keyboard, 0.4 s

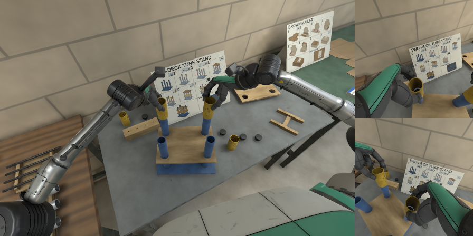R 103 458 425, -38 90 -21, -37 6 93, 35, tips 15 20 124, 24 70 125, 6 71 125, -10 43 56, -22 42 51. L -83 457 423, 44 89 13, 39 -6 -92, 35, tips 15 -21 124, 24 -72 126, 7 -72 125, -10 -43 56, -22 -42 51. Base. Camera 770, -3 79 61, 100 4 0

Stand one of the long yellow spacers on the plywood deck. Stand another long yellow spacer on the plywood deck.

R> f9 x15 L> f9 x15
